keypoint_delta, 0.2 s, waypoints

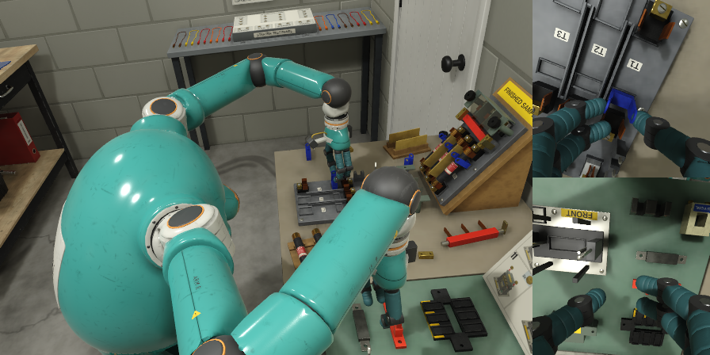R 119 599 441, -1 100 0, -17 0 98, 28, tips 0 -23 145, 12 22 147, -12 22 147. L 116 708 966, -2 100 -2, -35 2 94, 20, tips 0 18 145, 12 -21 146, -12 -17 145. Base. Camera 772, -6 59 81, 99 11 0

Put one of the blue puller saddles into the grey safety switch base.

Rt500500500i500500500m500500500 L500503500505500486495500514t500495498i500505498m500500500
